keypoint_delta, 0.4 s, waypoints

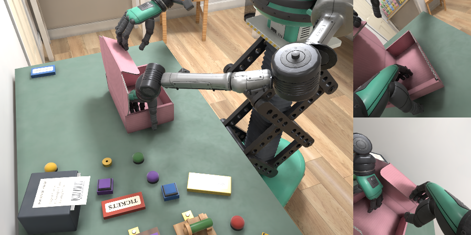R -130 489 853, -29 94 -16, -81 -33 -48, 39, tips 14 20 124, 21 74 125, 4 75 125, -12 74 121, -27 76 109. L -92 661 720, 3 100 -8, 49 -8 -87, 84, tips 15 3 124, 21 -96 125, 4 -96 125, -13 -97 122, -27 -97 106. Base. Camera 1482, 0 68 74, 100 0 0

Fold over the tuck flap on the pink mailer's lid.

R455518539559500516558522492t501498500i500502500m500504501r500502500l500502500 L497517504514493486507505499t500500500i500500500m498484501r500500500l500500500
